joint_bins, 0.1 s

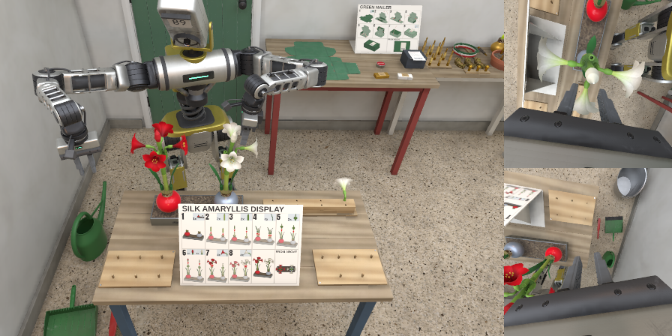R joints 132 71 -119 92 -77 100 16, 416 -424 417, 0 0 -100, 6 -100 0, 24. L joints 102 36 -83 105 110 -93 145, 389 88 405, -8 -16 -98, -95 30 3, 38. Torso joints 466. Base. Camera 1397 -250 1254, -68 25 -68, 32 95 3

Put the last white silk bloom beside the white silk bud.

128 128 128 128 128 128 128 55 130 133 129 126 130 123 128 87 128 128 128 128
